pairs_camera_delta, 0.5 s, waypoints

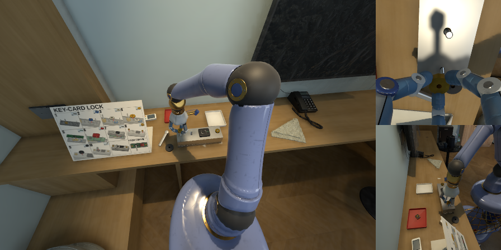R -42 26 737, 2 62 79, -29 76 -59, 20, tips 0 -17 146, 16 9 146, -17 9 146. Camera 702, 0 -63 -78

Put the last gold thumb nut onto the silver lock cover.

position x=+2 y=+9 z=+5 rotation rx=-0.5 ry=-4.4 rz=-5.5 grip=-15 thumb thumb_x=+0 thumb_y=+10 thumb_z=-4 index index_x=-13 index_y=-6 index_z=-6 middle middle_x=+14 middle_y=-8 middle_z=-7
